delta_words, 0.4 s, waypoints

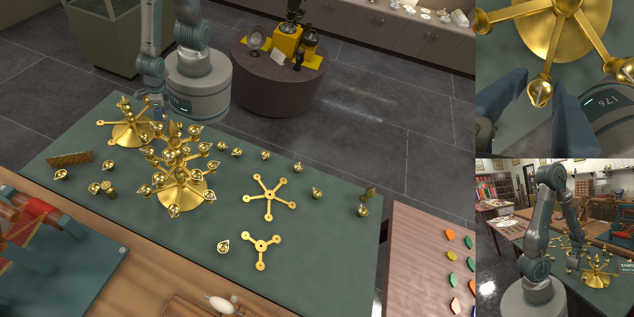R -253 803 789, 0 100 3, -12 -3 99, 47. Base. Camera 878, 7 81 59, 100 -9 0

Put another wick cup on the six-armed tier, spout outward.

R up 18 tipaway 0
